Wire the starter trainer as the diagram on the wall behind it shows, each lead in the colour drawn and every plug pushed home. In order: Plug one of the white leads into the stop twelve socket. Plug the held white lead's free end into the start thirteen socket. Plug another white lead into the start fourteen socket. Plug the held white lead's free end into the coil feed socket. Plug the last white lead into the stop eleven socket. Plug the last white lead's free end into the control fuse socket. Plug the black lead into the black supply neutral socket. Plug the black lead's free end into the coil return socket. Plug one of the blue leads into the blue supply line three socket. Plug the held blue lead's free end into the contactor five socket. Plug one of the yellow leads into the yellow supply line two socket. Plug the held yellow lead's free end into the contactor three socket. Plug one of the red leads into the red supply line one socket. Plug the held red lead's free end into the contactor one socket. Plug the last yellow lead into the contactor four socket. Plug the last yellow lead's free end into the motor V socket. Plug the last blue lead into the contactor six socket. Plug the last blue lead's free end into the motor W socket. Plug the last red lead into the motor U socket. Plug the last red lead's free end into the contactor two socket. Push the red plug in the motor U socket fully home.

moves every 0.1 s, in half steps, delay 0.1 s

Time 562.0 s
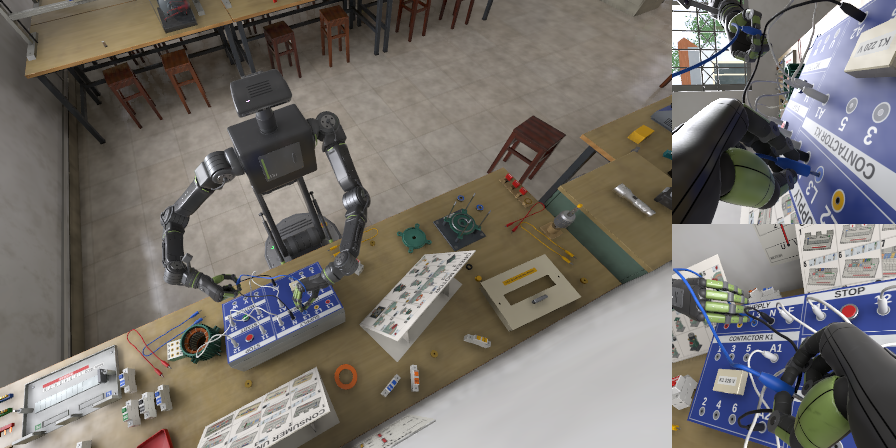C560 R402764344577552538546497411000t518536606i519556607m506545563r490543556l478542551e325759414 L460766322472565429596516477000t513459623i523441627m504447624r487451621l472449609e510747420

hold
L503506501499500498500t504485495i498514495m501502499
L504512499499500496500
L505518496t504484494i498515494m500503499
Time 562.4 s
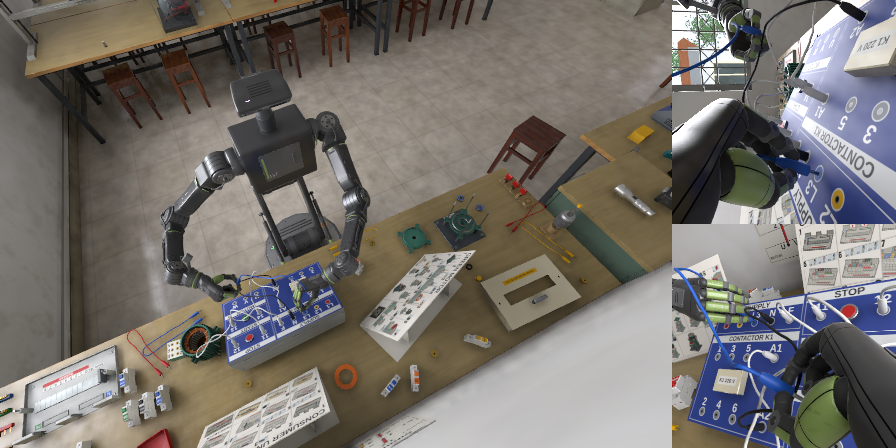C560 R402764344577552538546497411000t518536606i519556607m506545563r490543556l478542551e325759414 L460767322473565429596515477000t513458623i523441627m504447624r487451621l472449609e510747420

L508522493t505483493i497517494
L508520493t505482492m500504498
L509520495e499492496
L509520495m501504498e503490497
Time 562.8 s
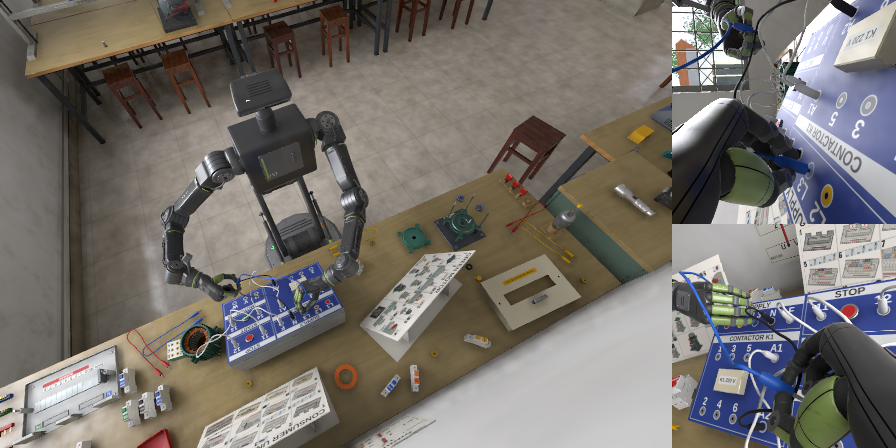C560 R401764344577552538546497411000t518536606i519556607m506545563r490543556l478542551e325759413 L461769321473565429596515476000t511456622i521439627m504446624r487451621l472449609e509746419

L508518493e499492498
L510518492501498497500e496494495
L509518490e496492495
L505514496e501494497
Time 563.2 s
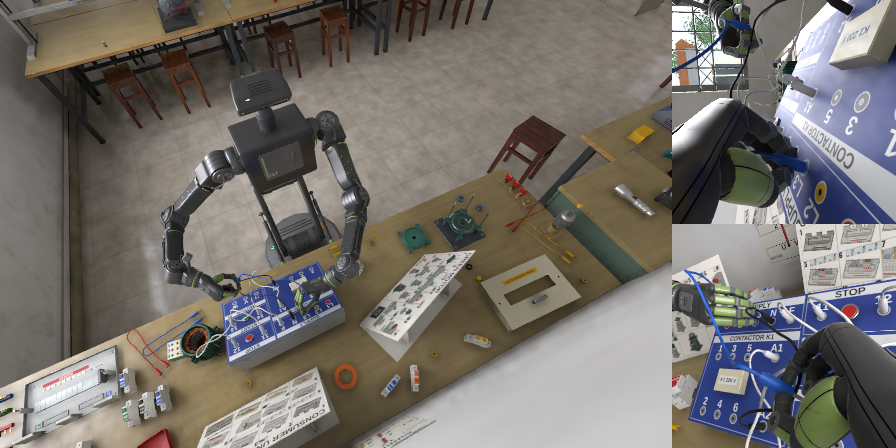C560 R401764344577552538546497411000t518536606i519556607m506545563r490543556l478542551e325759413 L461770320473565429596514476000t512455621i521438628m504446625r487451621l472449609e510744419

L504518499e503500501
Le498500501
L505516496
L500506500
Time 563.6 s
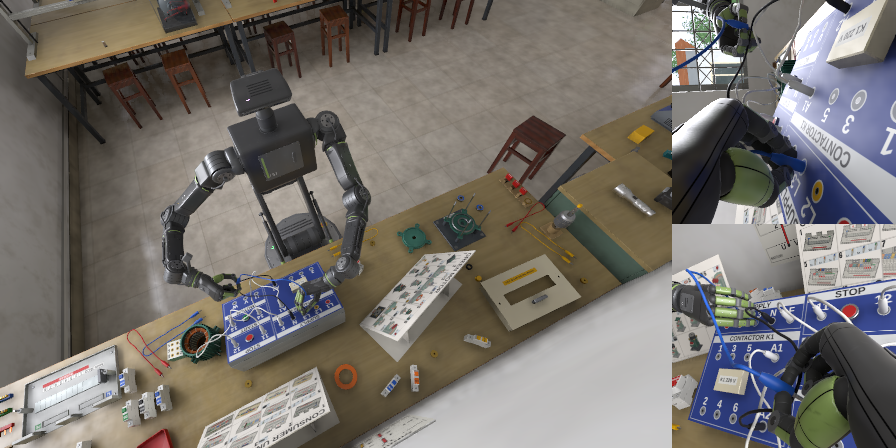C560 R401764344577552538546497411000t518536606i519556607m506545563r490543556l478542551e325759413 L461770320473564428596514477000t511455621i521438628m504446625r487451621l472449609e511744419

L496496506
L496494506
hold
Lt505486495i499518493m500504498
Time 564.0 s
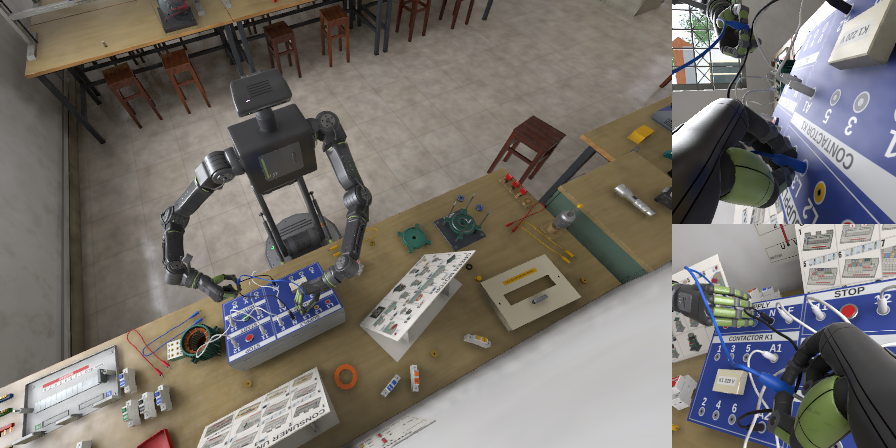C560 R402765343577551538546497411000t518536606i519556607m506545563r490543556l478542551e325759413 L461770320474565429596514477000t512455622i521438628m504446625r487451621l472449609e512744419

Lt505488496i499517494m500503499
Lt505490497i500516495m500502499
hold
Lt505490497i499514495r500499500
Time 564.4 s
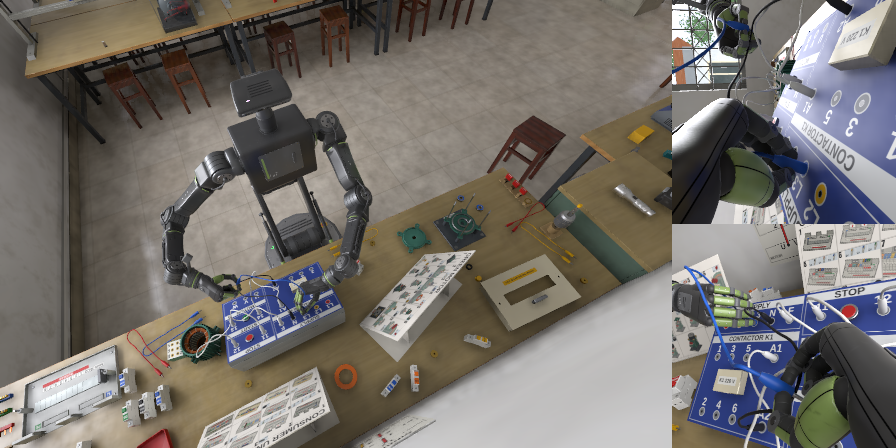C560 R402764343577552538546497411000t518536606i519556607m506545563r490543556l478542551e325759414 L461770320474565429596513477000t512457623i522439627m504447625r487451621l472449609e512744419

Lt504498499i498508497m500497500r500494501l499495500
Lt503509501i499496499m500491500r500489500l499489500
Lt503515501i500491499r500485501l500485500
Lt503515501i499492499m500489501r500490499l500490500
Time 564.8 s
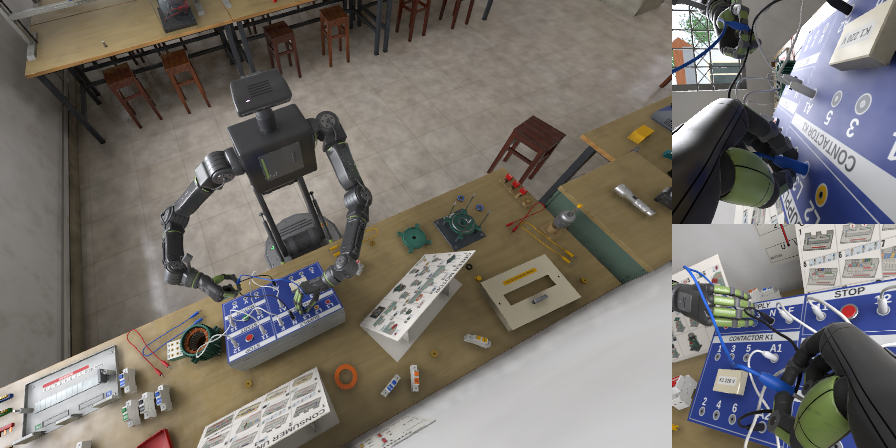C560 R401764343577552538546497411000t518536606i519556607m506545563r490543556l478542551e325759414 L461770320474565429596513477007t513462623i521438626m504441625r487443622l472441609e512744419

Li499496499m500493501r500492500l500492500
Lt500504500l500496500
Li500501500m500499500
L503494507t500501501
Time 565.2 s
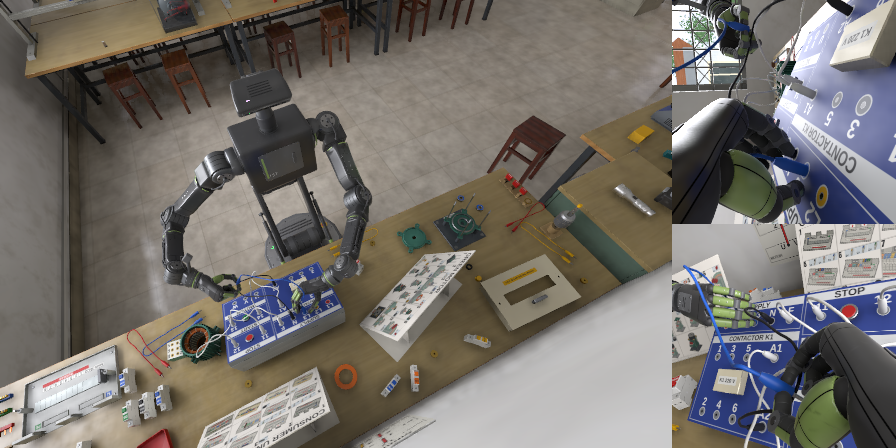C560 R401764344577552538546497411000t518536606i519556607m506545563r490543556l478542551e325759414 L461770321474565429596514477025t515473624i521433625m504433626r487434622l472432609e512744420

L506480521
R503486503 L506466538
R506450504501500497500 L505456552t500499500
R516424509500502496500 L500452558
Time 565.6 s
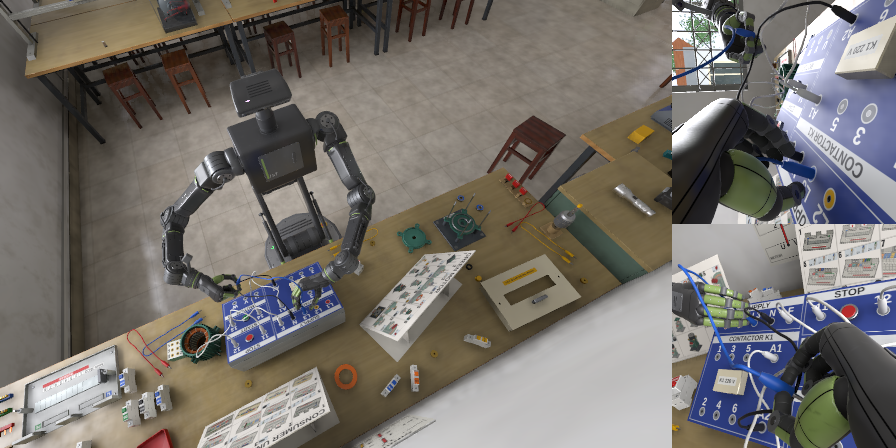C560 R402763343577551538546498411000t518536606i519556607m506545563r490543556l478542551e324758413 L462765326474565429597513477026t515474625i521433626m504433625r487433622l472431609e519745424

R541430519503506492500 L499450560503500501500
R566448528505508490500 L501450564e549488527
R586462534506510487500 L510452565503498501500
R597472536508512486500 L520456565505498502500
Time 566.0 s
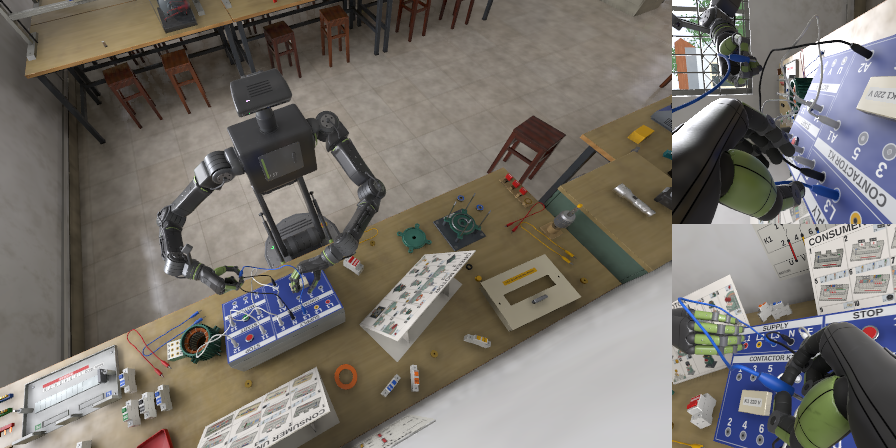C560 R412749347581546536542497409000t518536606i519556607m506545563r490543556l478542551e324756410 L462755338475566429597513478025t515473625i521433626m504433625r487433622l472431609e530743431

R600478537508512486500 L531462565507496502500
R600482539506510487500 L537464565507494502500
R601484541506510487500e537522467 L540466566508494503500
R603488540507510489500e563550468 L543466567508496503500
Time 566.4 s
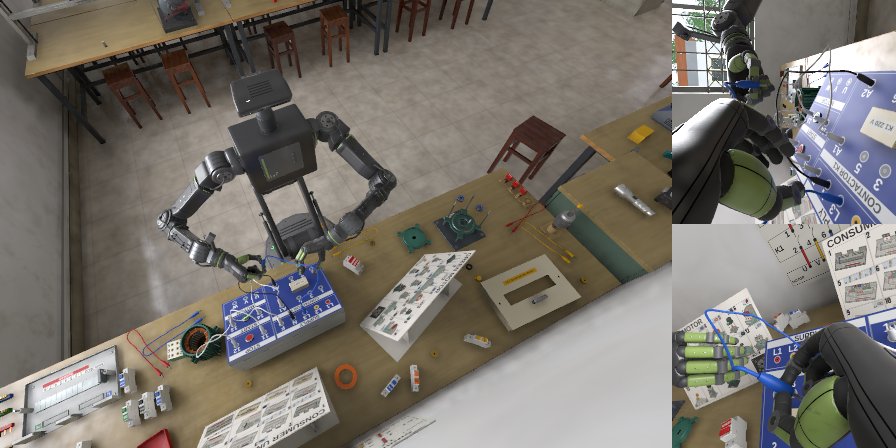C560 R434745355588536531534498406000t517536606i519556607m506545563r490543556l478542551e328757404 L469747352477568431597515483025t515473625i521433626m504433625r487433622l472431609e541741440

R603492540507510489500e589574475 L544466567507496502500
R605494539506510487500 L544466565509494501500
R605496539504510488500 L542468565509494501500
R602498538505510490500 L540466566507494502500
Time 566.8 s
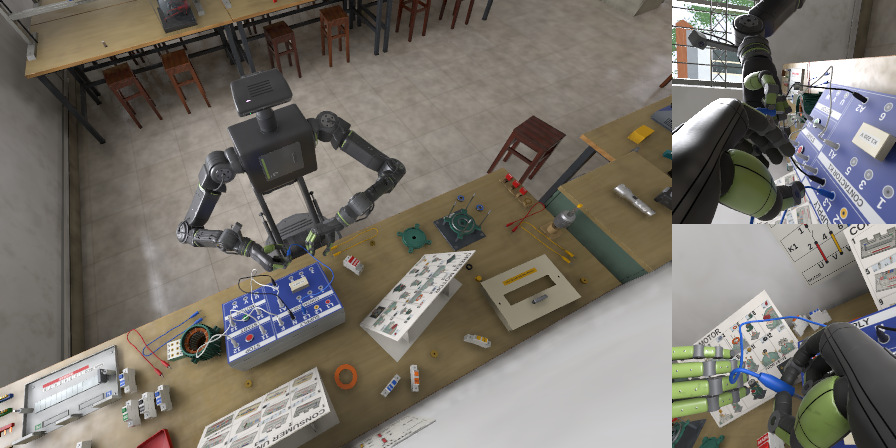C560 R456743362593526526527500404000t517536606i519556607m506545563r490543556l478542551e350774401 L478740366479572434598518488025t515473625i521433626m504433625r487433622l472431609e549738451

R602502538505510490500 L542466565508494503500
R602504538505510490500 L542466565510494503500
R602506538505510490500 L542466565509494501500e529474560
R590506534503508492500e600526537 L535470557507494502500e525474555
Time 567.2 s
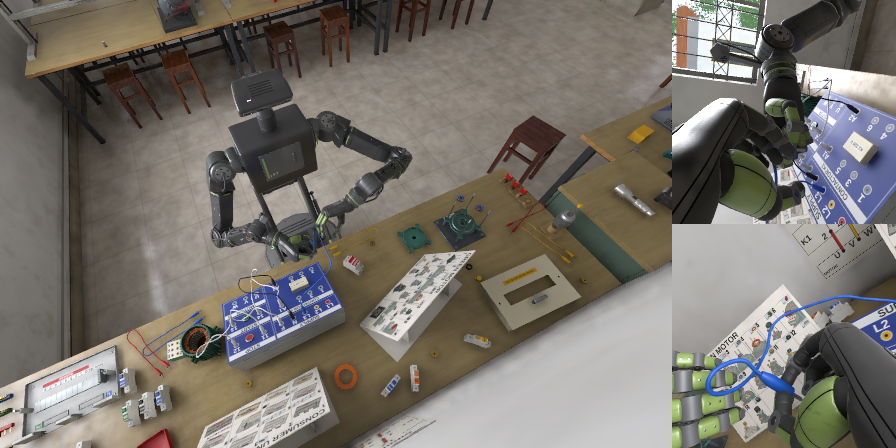C560 R479743370596518520520502402000t517536606i519556607m506545563r490543556l478542551e378786409 L487733380481575437598520494025t515473625i521433626m504433625r487433622l472431609e556733464

R549502522e551510515 L518482532
R511500507e514502503
R495498498500502500500e500498500
hold
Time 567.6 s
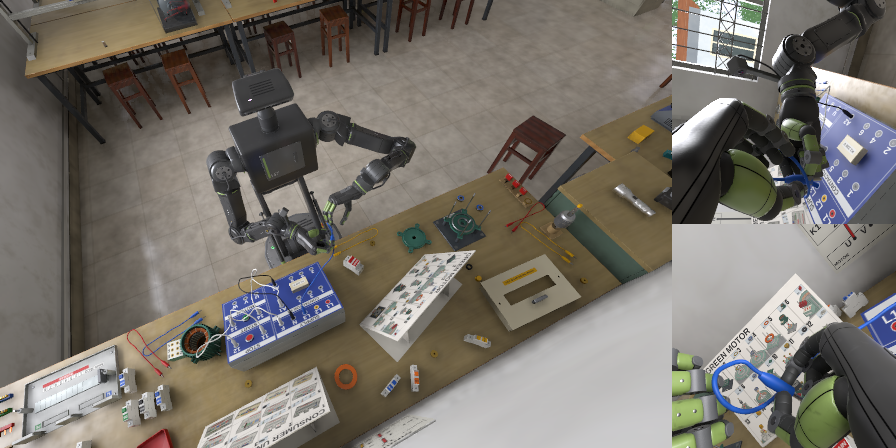C560 R488744374597515518517502402000t517536606i519556607m506545563r490543556l478542551e384787411 L491730386482577438598521497025t515473625i521433626m504433625r487433622l472431609e558731468

hold
L500498504
hold
R496496501
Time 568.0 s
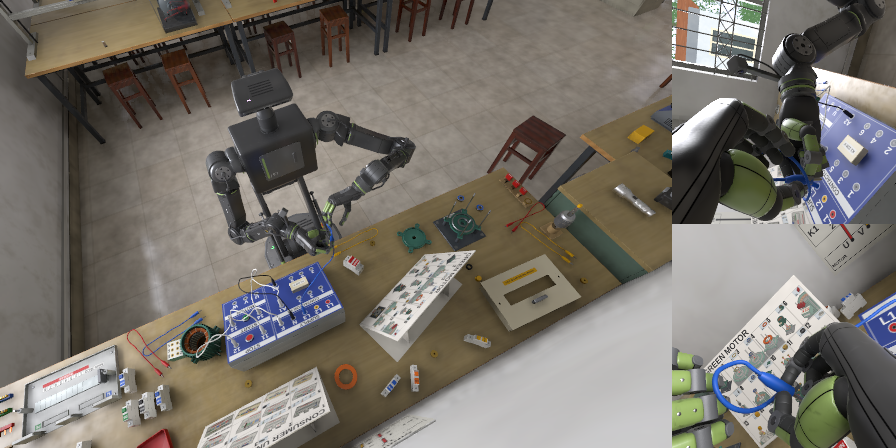C560 R488744374597515517517502401000t517536606i519556607m506545563r490543556l478542551e384787411 L491731386482577438598521497025t515473625i521433626m504433625r487433622l472431609e558731468

hold
R496498500
hold
hold
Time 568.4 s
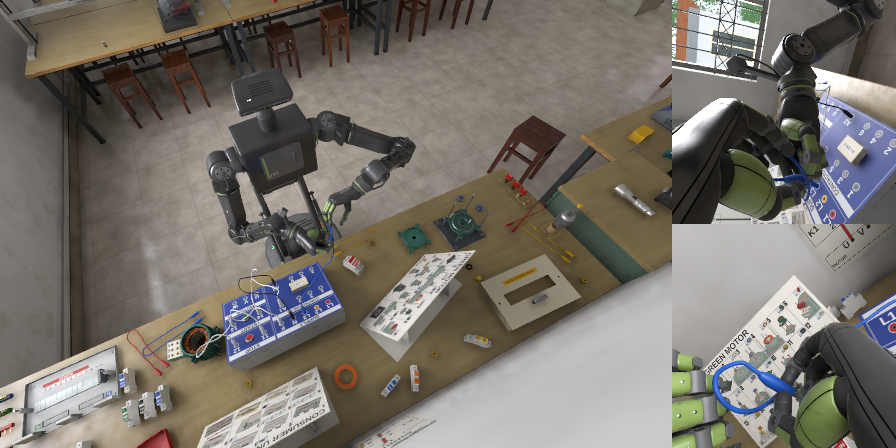C560 R488744373597515517517502401000t517536606i519556607m506545563r490543556l478542551e384787411 L491731386482577438598521497025t515473625i521433626m504433625r487433622l472431609e558731468

hold
hold
hold
hold
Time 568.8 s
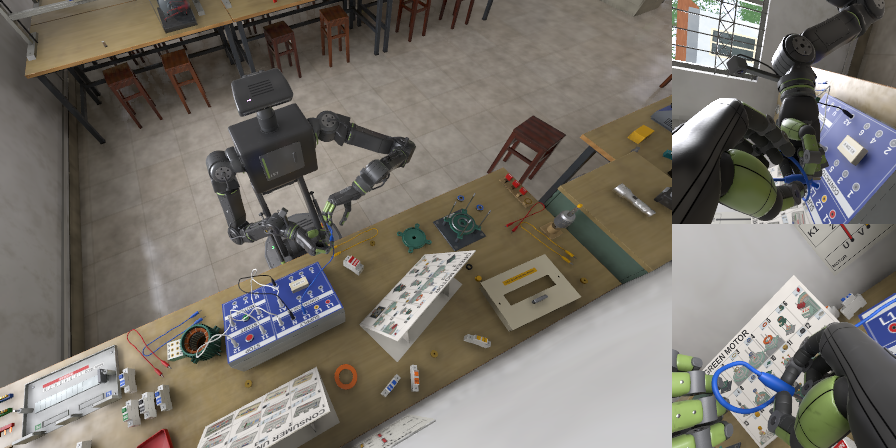C560 R488744373597515517517502401000t517536606i519556607m506545563r490543556l478542551e384787411 L491731386482577438598521497025t515473625i521433626m504433625r487433622l472431609e558731468

hold
L491508486493500494500
L484516474488498490500
L479520467487498488500
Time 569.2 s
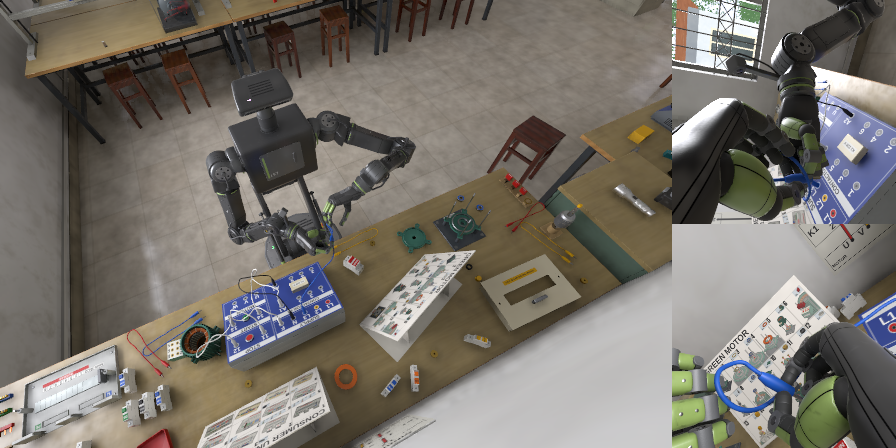C560 R488744373597515517517502401000t517536606i519556607m506545563r490543556l478542551e384787411 L490732384484575436598518496025t515473625i521433626m504433625r487433622l472431609e557732466

L483518466489498487500
L487516464490500491500
L490514467493500494500
L493508481
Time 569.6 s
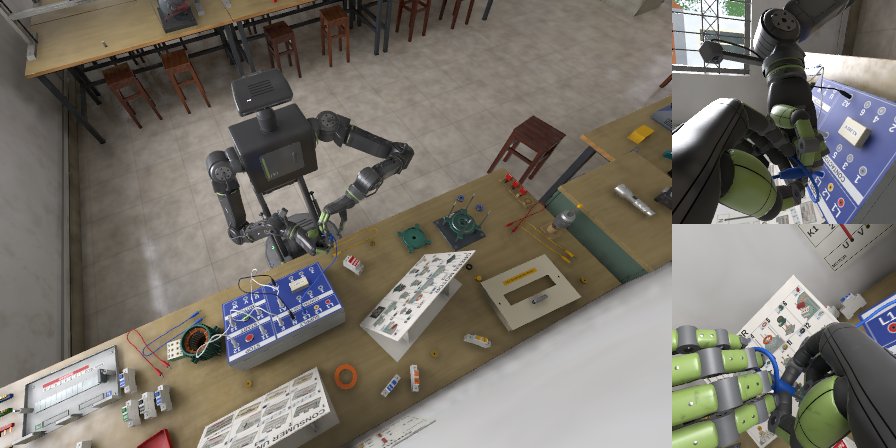C560 R488744373597515517517503401000t517536605i519556607m506545563r490543556l478542551e384787411 L488736376490571430599510496025t515473625i521434625m504433625r487433622l472431609e555734461

L495500493497498499500
hold
hold
hold
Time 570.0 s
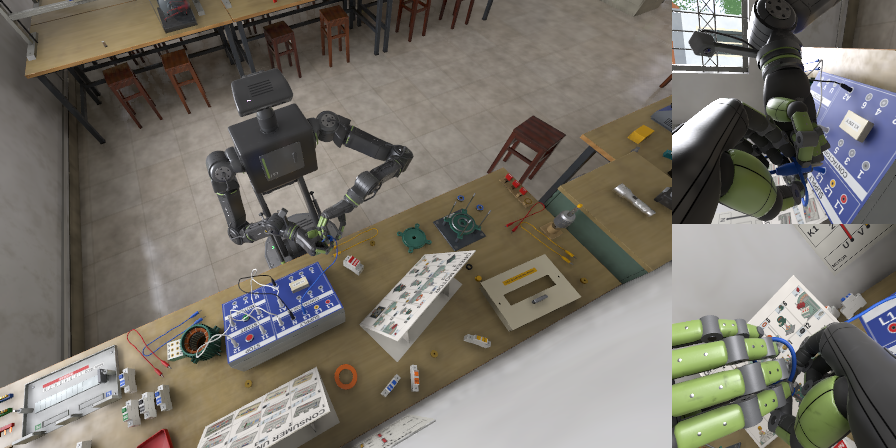C560 R488744373597515517517503401000t517536605i519556607m506545563r490543556l478542551e384787411 L487736374491570429599509497025t515473625i521434625m504433625r487433622l472431609e555734460

hold
L497500499i501499500
L495500498r501499500
hold
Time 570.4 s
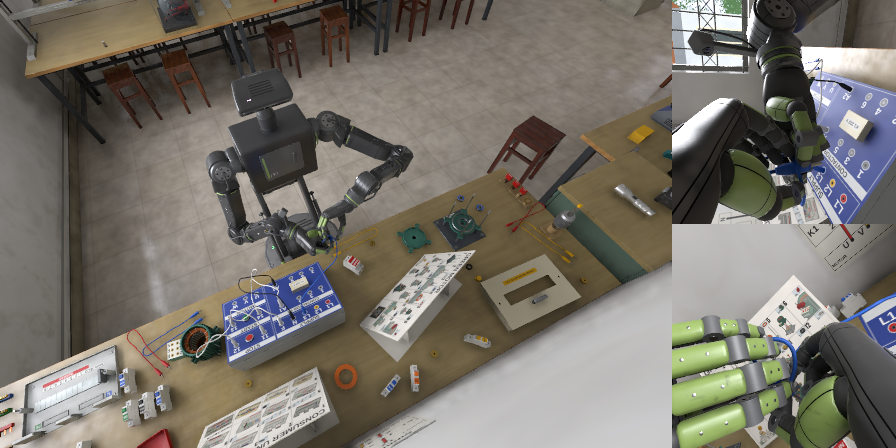C560 R488744373597515517517503401000t517536605i519556607m506545563r490543556l478542551e384787411 L487737374491570429599509497025t515473625i521433625m504433625r488433622l472431609e554734460

Li500499500
Lr500499500
hold
Lt500494500i500504500m500505500r499504500l500506500
hold
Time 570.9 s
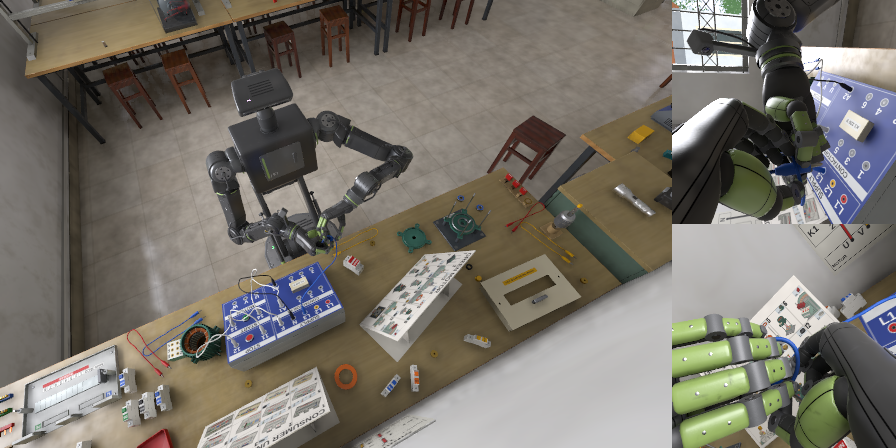C560 R488744373597515517517503401000t517536605i519556607m506545563r490543556l478542551e384787411 L487737374491570429599509497025t515473625i521433625m504433625r488432621l472431609e554734459

Li500505500m500505500r499505500l500506500
Lt501494500i500506500m500505500r500505500l500506500
Lt501494500i500506500m500505500r500505500l500506500
Lt501493500i499507500m500505500r500505500l500506500
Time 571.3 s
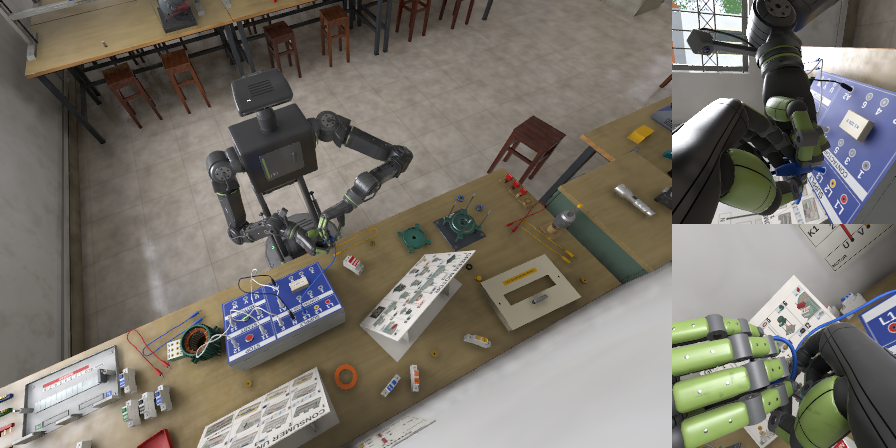C560 R488744373597515517517503401000t517536605i519556607m506545563r490543556l478542551e384787411 L487737374491570429599509497015t514468625i522437626m504440626r487439621l472439609e554734459

Lt500492499i499508499m500505500r500505500l501506500
Lt500491499i500509499m500505500r500505500l500506500
Lt500496499i500506499m500506500r500505500l500506500
Li500505498m500506499r500505500l500505500
